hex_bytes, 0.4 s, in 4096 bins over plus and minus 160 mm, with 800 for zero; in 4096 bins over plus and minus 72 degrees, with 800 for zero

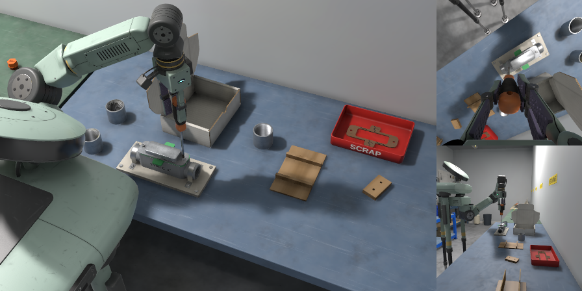R -148 1010 1081, 0 100 -1, -56 1 83, 31. Base. Camera 1249, -3 72 69, 100 5 0

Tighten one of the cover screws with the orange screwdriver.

8177EB80680A80128CFF9800800800
